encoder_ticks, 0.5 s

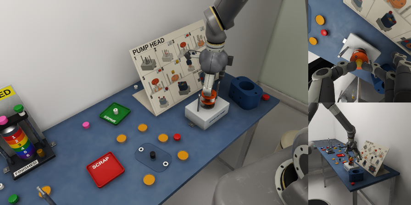R joints 13 29 3 113 -13 46 22, 543 -88 141, -2 1 -100, 73 -68 -2, 11, tips 0 -20 160, 30 98 175, 0 15 162, -30 101 174. Torso joints 858. Base. Camera -13 329 703, 70 -23 -68, -37 -92 -7
2198,2378,2084,3333,1895,2567,2299,11,0,-20,160,30,98,175,0,15,162,-30,101,174,858,0,0,2048

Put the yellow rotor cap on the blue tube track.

2198,2357,2083,3331,1890,2592,2291,0,0,4,142,30,95,176,0,-22,131,-30,95,176,858,0,0,2048
